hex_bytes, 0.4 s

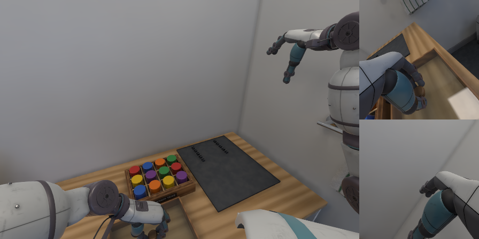R 370 124 644, -7 82 57, -11 -57 81, 119, tips 21 -14 152, 30 130 154, 6 130 155. L -109 594 300, 0 100 0, -93 0 -38, 26, tips 22 -34 153, 34 -80 155, 9 -82 154. Base. Camera 663, -1 48 88, 100 3 0

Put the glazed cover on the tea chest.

800800800800800800000800800800800800800800800800801801779800800800F008157207B87EE86D7DE7F38687D8800800800
